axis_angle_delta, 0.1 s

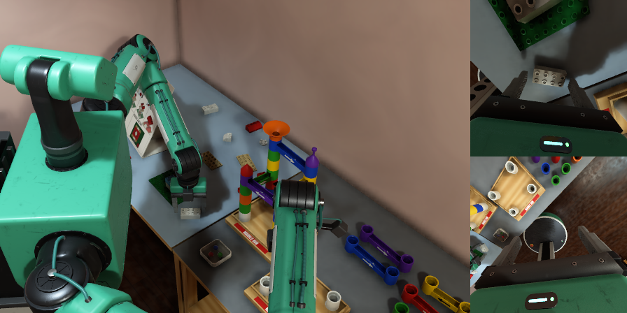R 484 -130 368, 0 0 -100, 0 -100 0, 110. L 276 375 35, 0 0 -100, 100 -5 0, 79. Base. Camera 308 -762 1234, 7 75 -65, 100 -8 2

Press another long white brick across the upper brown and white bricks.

right position: 0.0 0.0 0.0; rotation: 1.00 -0.09 0.05 0.1
left position: 0.1 0.0 -1.4; rotation: -0.39 0.60 -0.70 0.1
base: 0.0 0.0 0.0
